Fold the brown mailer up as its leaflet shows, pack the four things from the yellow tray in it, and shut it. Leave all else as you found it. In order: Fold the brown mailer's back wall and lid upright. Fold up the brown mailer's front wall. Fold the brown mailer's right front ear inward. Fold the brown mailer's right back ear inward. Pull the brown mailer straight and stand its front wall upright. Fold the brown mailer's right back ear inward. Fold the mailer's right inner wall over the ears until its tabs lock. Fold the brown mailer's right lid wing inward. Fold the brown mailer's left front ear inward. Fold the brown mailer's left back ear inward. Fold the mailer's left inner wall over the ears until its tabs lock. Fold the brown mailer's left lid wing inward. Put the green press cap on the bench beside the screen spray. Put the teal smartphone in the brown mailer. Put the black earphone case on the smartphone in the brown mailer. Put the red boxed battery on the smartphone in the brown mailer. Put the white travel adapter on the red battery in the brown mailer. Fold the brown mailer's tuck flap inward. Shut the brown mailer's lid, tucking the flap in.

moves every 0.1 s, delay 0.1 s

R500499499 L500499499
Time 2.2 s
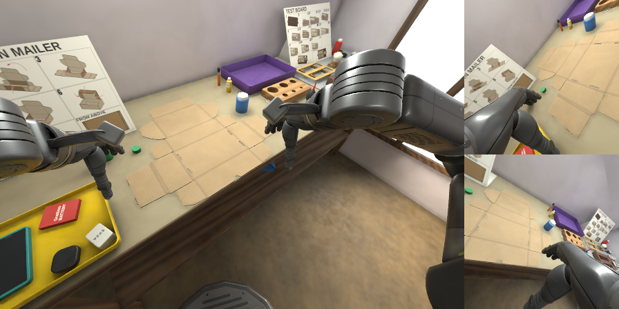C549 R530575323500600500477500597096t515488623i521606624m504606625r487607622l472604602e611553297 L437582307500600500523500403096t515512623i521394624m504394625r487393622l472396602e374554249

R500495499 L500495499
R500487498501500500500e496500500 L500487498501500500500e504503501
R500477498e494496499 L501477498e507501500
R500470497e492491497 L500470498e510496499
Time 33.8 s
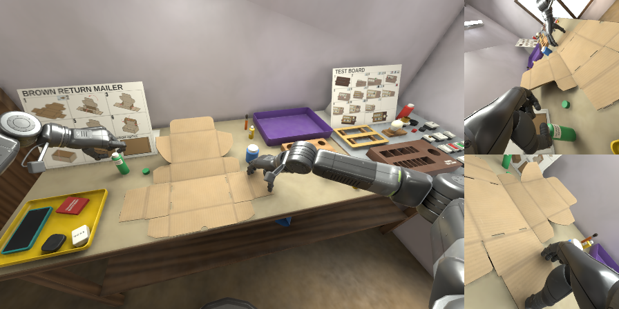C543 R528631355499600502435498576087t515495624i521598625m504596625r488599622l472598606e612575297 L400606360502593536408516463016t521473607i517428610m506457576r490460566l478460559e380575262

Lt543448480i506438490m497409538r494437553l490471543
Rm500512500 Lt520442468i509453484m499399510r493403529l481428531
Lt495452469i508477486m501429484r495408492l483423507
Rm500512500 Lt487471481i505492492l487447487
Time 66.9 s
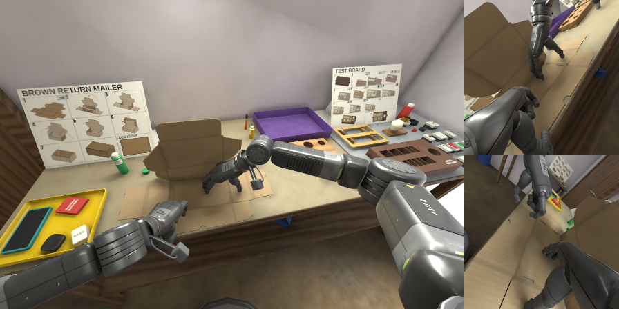C543 R493632344497600508400498496096t515489622i521606624m504606625r488606622l472603603e589579313 L463631310503599512476512404031t516485608i516421608m506456574r490460566l478461560e383599249

hold
hold
hold
Rm502502501
hold
hold
Rm502502502
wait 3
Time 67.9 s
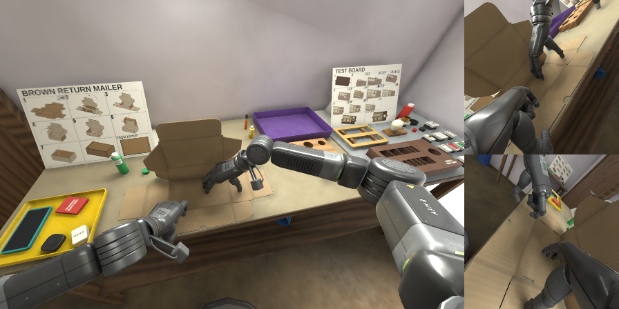C543 R493632344497600509400498496096t516489622i521606624m504606625r488606622l472603603e589579313 L463631310503599512476512404031t516485608i516421608m506456574r490460566l478461560e383599249

Rm501502501
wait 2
L499503502500501500500
L497508502500502500500
L496512503
L497512502
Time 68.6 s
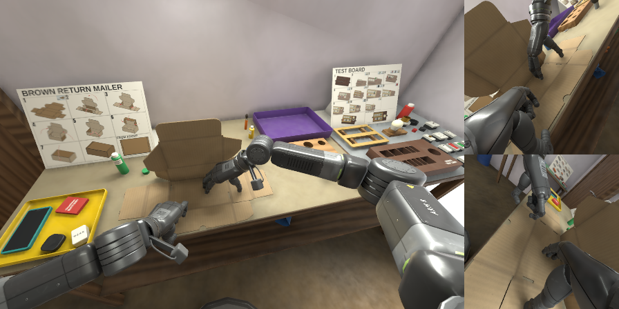C543 R493632344497600509400497495096t515489622i521606624m504606626r488606622l472603603e589579313 L462633310503599512474513404031t516485608i516421608m506456574r490460566l478461560e383599247

Rm501502500 L499509503
L499505505
L499502507
L498501508
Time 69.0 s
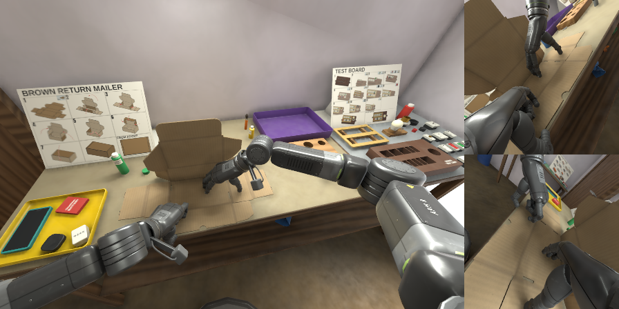C543 R494632344498600509400498495096t515489622i521606624m504606625r488606622l472603603e589579313 L462635311503599512474513404031t516485608i516421608m506456574r490460566l478461560e383599247

L498501507
hold
Rm502501501
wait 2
Lt498498500
Lt497497499
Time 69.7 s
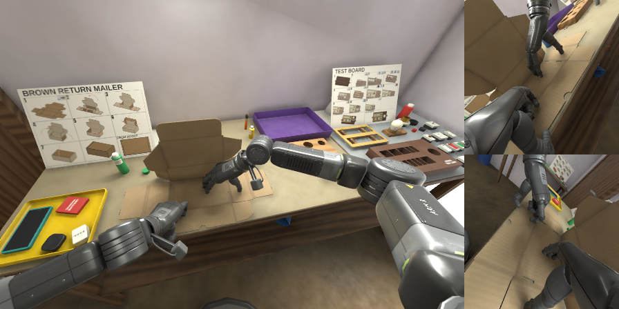C543 R493632344498600509400498496096t515489622i521606624m504607625r488606622l472603603e589579313 L461635312503599512474512404032t517486608i516421608m506456574r490460566l478461560e383599248

hold
Rm503501502
Lt497497499
L499501504
Lt497496499
hold
Lt497496499
hold
Lt496496499
hold
Rm502501501
Rm502501500
Lt497495499
hold
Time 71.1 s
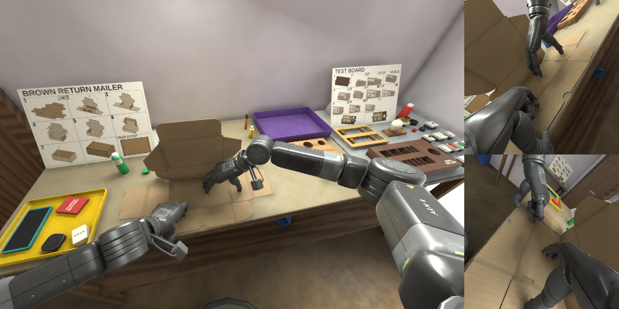C543 R493632344497600509400498496096t515489622i521606624m504606625r488606622l472603603e589580313 L461635312503599512474512404032t516486608i516421608m506456574r490460566l478461560e383599248

hold
hold
hold
Lt496495499
hold
hold
hold
Rm503500502
hold
hold
Lt497494498
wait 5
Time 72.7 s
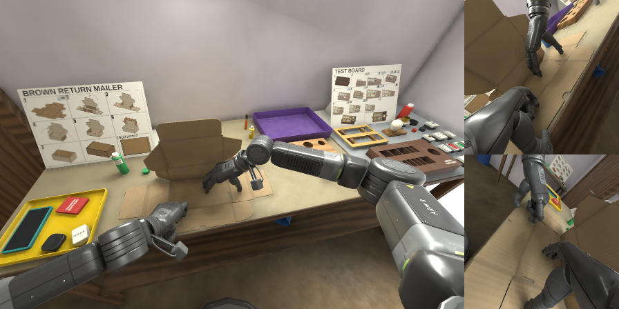C543 R493632344497600509400498496096t515489622i521606624m504606625r488606622l472603603e589580313 L461635312503599512474512404031t515485608i516421608m506456574r490460566l478461560e383599247

hold
hold
Rm502500501
Lt497496499
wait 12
Rm503500500
hold
hold
hold
hold
Rm503500502 L499497504t498495499
L499495503
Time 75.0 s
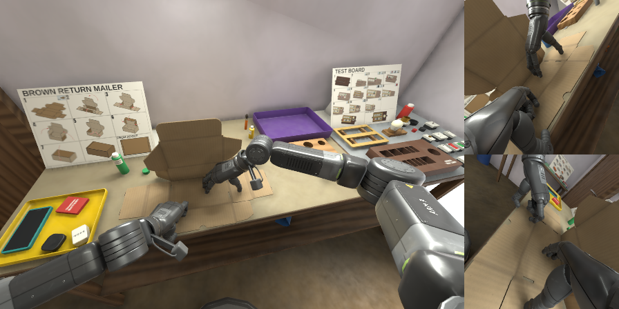C543 R493632344498600509400498496096t515489622i521606624m504607624r488606622l472603603e589579313 L462635312503599512474512404031t516485608i516421608m506456574r490460566l478461560e383599248

L500495500t498495498
L500499497
Rt503504501m502499502 L500502498t498496498
L500505501t499498499
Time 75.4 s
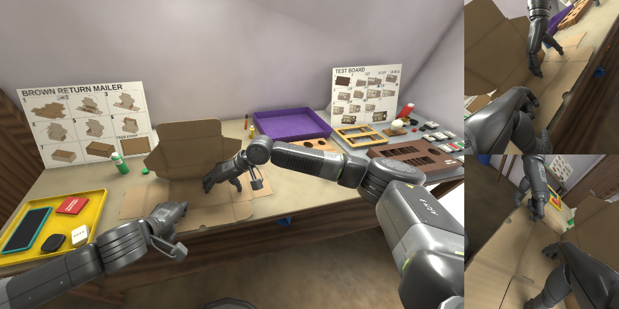C543 R493632344497600509400498496096t516489622i521606624m504606625r488606622l472603603e589579313 L462634311503599512474513404029t515483607i516421608m506456574r490460566l478461560e383599247

L499504506
L498501509t500501500
L498497509
L499495507t499500500
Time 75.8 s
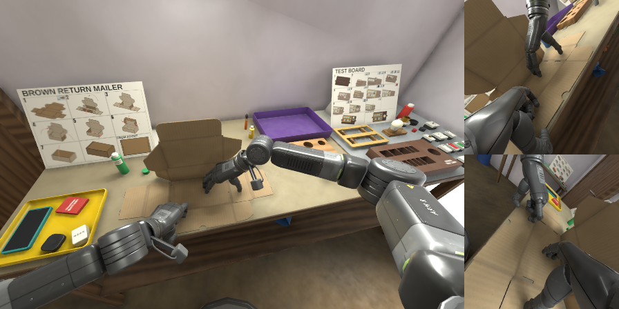C543 R493632344497600509400498496096t515489622i521606624m504606625r488606622l472603603e589579313 L462635311503599512474512404030t515483607i516421608m506456574r490460566l478461560e383600247

L499493506
L499490506
L499488506
L499486507
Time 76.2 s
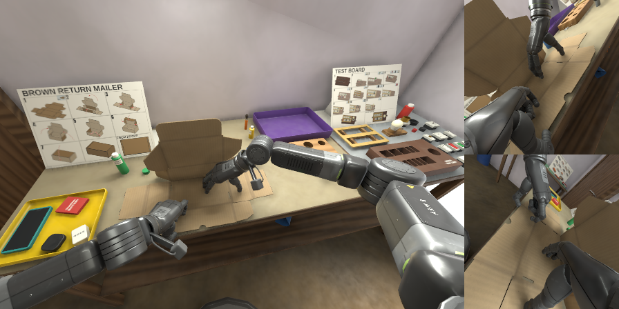C543 R493632344497600509400497496096t515489622i521606624m504606625r488606622l472603603e589579313 L461633312503599512474512404032t517486608i516421608m506456574r490460566l478461560e383599248

L498484510e499490510
L497483513t497496498
Rm502500501 L497483514t500501500
Rm502500501 L497483517
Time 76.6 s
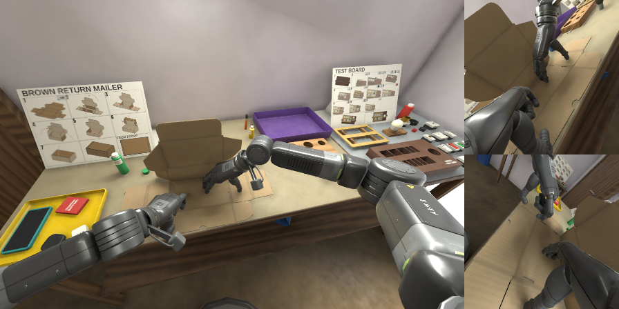C543 R493632344497600509400497496096t516489622i521606624m504606625r488606622l472603603e589579313 L461628315503599512474513404030t515483607i516421608m506456574r490460566l478461560e382596251

L496484523t501502501
L495485528
L493489533
L493491531499501500500
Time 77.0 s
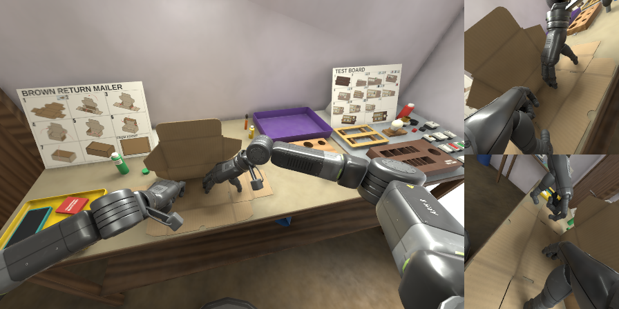C543 R493632344497600509400498496096t516489622i521606624m504606625r488606622l472603603e589579313 L459622323503599512474512404031t515485608i516421608m506456574r490460566l478461560e383592256

L493488514499502501500
L493482492498503501500
L490479477497505501500
L486480475496507501500
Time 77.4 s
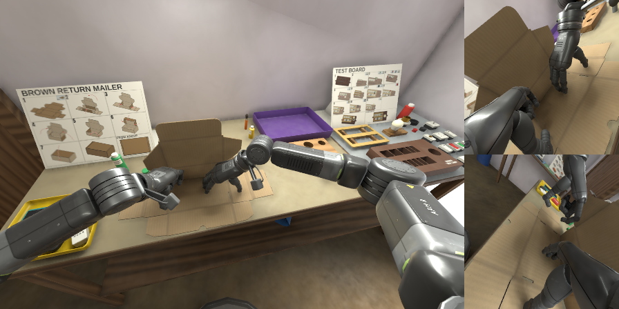C544 R493632343497600508400498496096t516489622i521606624m505606625r488606622l472603603e589579312 L457617328503599510472511405031t515485608i516421608m506456574r490460566l478461560e383589258

L490487483
Rm501500501 L495495493498503500500
hold
hold
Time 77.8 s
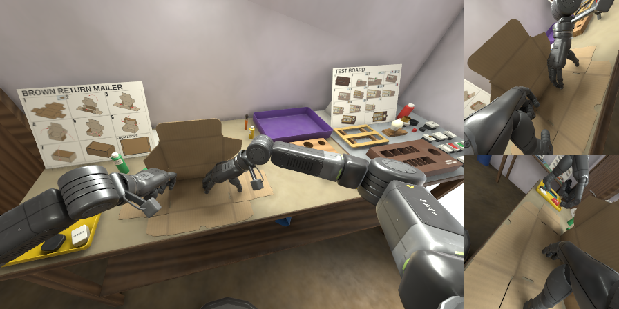C543 R494632344497600509400498496096t516489622i521606624m504606625r488606622l472603603e589579313 L453611321502600507465507406031t515485608i516421608m506456574r490460566l478461560e378584254

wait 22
Rm502501502
hold
hold
hold
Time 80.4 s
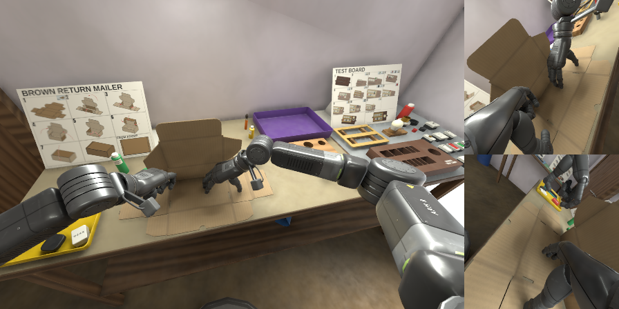C543 R493632344497600509400497495096t516489622i521606624m504606626r488606622l472603603e589579313 L453611321502600507465507406031t515485608i516421608m506456574r490460566l478461560e378584254

Rm502501501
hold
hold
hold
Rm501501500
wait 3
R503517497
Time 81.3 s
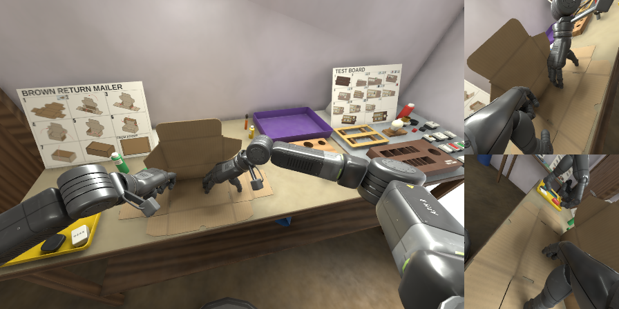C543 R493632343498600508400498496096t516489622i521606624m504606625r488606622l472603603e589579313 L453611321502600507465507406031t515485608i516421608m506456574r490460566l478461560e378584254

hold
Rm502501501
hold
hold
hold
hold
Rm502501502
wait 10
Rm501501501
hold
hold
Rm502501500
hold
hold
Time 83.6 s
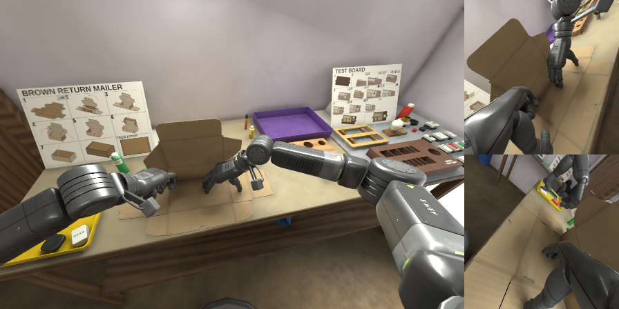C543 R493632343497600508400498495096t516489622i521606624m504606625r488606622l472603603e589579313 L453611321502600507465507406031t515485608i516421608m506456574r490460566l478461560e378584254

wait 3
Rm502501502
hold
hold
L508512495501497500500
L516523489503495499500e507516498
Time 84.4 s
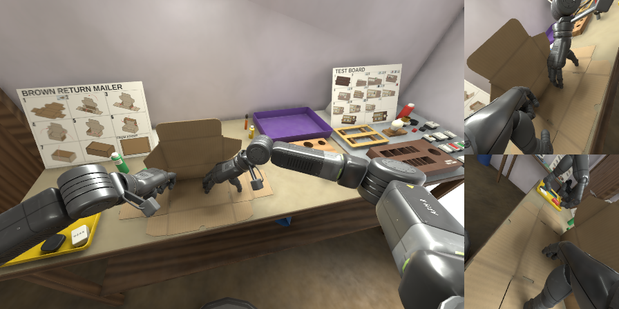C543 R493632344497600508400498496096t516489622i521606624m504606625r488606622l472603603e589579313 L453611321502600507465507406031t515485608i516421608m506456574r490460566l478461560e378584254

L520532484503494499500e509522496
Rm501501501 L516532484503495499500
L512533482502496499500
L509532482
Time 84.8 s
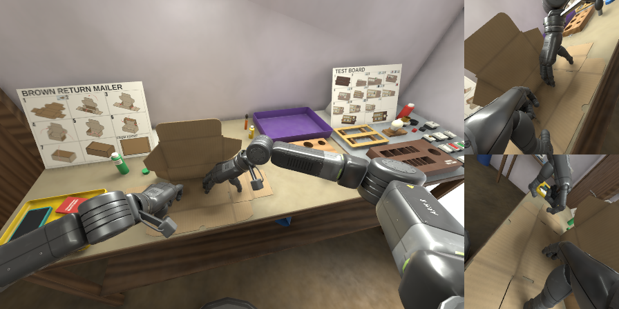C543 R493632344497600508400498496096t516489622i521606624m504606625r488606622l472603603e589579313 L460623315503599511472511405031t515485608i516421608m506456574r490460566l478461560e382594251

L505528487
L502523494
L499516499
L499513501
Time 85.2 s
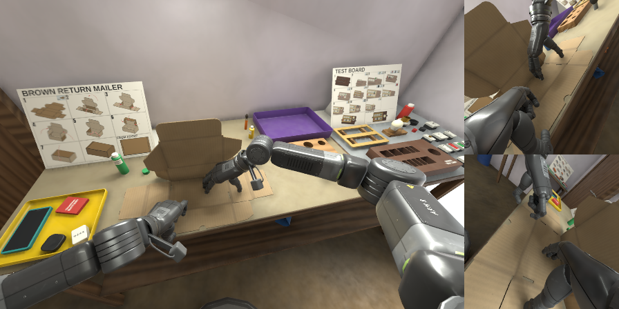C543 R493632344497600509400498495096t516489622i521606624m504606625r488606622l472603603e589579313 L462632310503599512474512404031t515485608i516421608m506456574r490460566l478461560e382598248

L499507504
Rm502501501 L499503507
L498501508
L498500508
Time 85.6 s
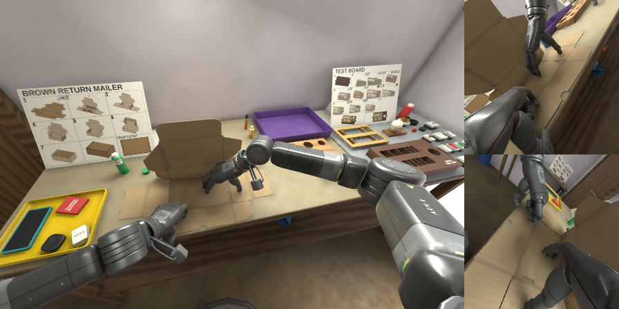C543 R493632344497600509400498495096t516489622i521606624m504606625r488606622l472603603e589579313 L462636311503599511474512404031t516485607i516421608m506456574r490460566l478461560e383599247

L498497505
L499494503
L501496498
L501499494t499498499
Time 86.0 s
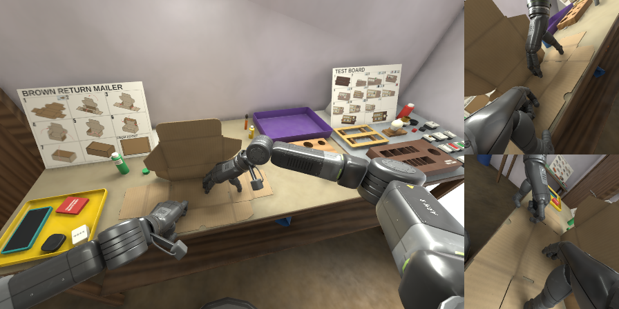C543 R493632344497600509400498496096t516489622i521606624m504606625r488606622l472603603e589579313 L461634312503599511474512404033t517486608i516421608m506456574r490460566l478461560e383599248

L501504494t499498499
L500506498t500499500
L499505506
L498501511t500501500e500496506
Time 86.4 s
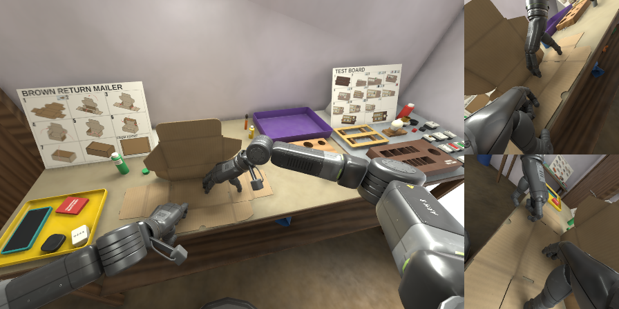C543 R493632344497600509400498496096t516489622i521606624m504606625r488606622l472603603e589579313 L462635310503599512474512404031t516484607i516421608m506456574r490460566l478461560e383599246

L498498510
L499496506
L499493504t499499500
L499490504
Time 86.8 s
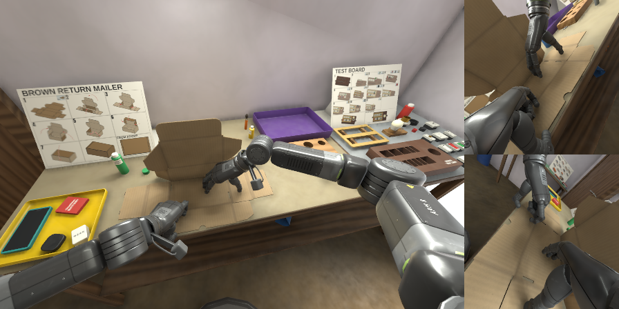C543 R493632344497600509400498496096t516489622i521606624m504606625r488606622l472603603e589579313 L461635312503599511474512404033t517486608i516421608m506456574r490460566l478461560e383598248

L499488505
L498486506t498498499
L498484508t498497499
L498483510t497497498
